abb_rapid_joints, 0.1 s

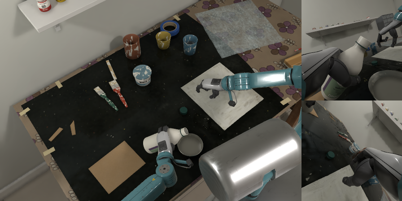R joints 104 68 -124 100 -134 13 -142, 568 -345 90, 26 0 -96, 86 46 24, 31, tips 15 15 124, 15 79 126, 6 43 74. L joints 59 23 -88 108 -21 -52 104, 497 -76 92, 36 -54 -76, -84 16 -52, 36, tips 15 -17 122, 21 -71 122, 3 -66 127. Torso joints 259. Camera 9 305 1222, 49 -31 -81, -60 -80 -6
T_ROB_R: MoveAbsJ [104.5,68.5,-123.9,100.2,-134.2,13.2,-142.0], vmax, fine, tool0;
T_ROB_R: g_MoveTo 30.6;
T_ROB_R: Set_thumb [14.7,15.4,124.1];
T_ROB_R: Set_index [15.2,78.7,125.5];
T_ROB_R: Set_middle [6.4,43.3,73.8];
T_ROB_L: MoveAbsJ [58.6,23.4,-88.2,108.0,-20.6,-52.1,104.0], vmax, fine, tool0;
T_ROB_L: g_MoveTo 36.3;
T_ROB_L: Set_thumb [14.7,-16.9,122.2];
T_ROB_L: Set_index [20.7,-70.7,122.2];
T_ROB_L: Set_middle [2.7,-65.7,127.1];
Set_torso [259.0];

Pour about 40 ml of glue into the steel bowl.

T_ROB_R: MoveAbsJ [104.4,68.5,-123.8,100.3,-134.3,13.3,-141.9], vmax, fine, tool0;
T_ROB_R: g_MoveTo 30.9;
T_ROB_R: Set_thumb [14.8,15.7,124.0];
T_ROB_R: Set_index [15.2,79.4,125.5];
T_ROB_R: Set_middle [6.4,43.3,73.9];
T_ROB_L: MoveAbsJ [58.1,25.6,-85.5,108.8,-17.9,-48.2,107.3], vmax, fine, tool0;
T_ROB_L: g_MoveTo 21.6;
T_ROB_L: Set_thumb [19.8,-62.4,107.3];
T_ROB_L: Set_index [20.5,-54.0,119.3];
T_ROB_L: Set_middle [4.8,-41.6,116.9];
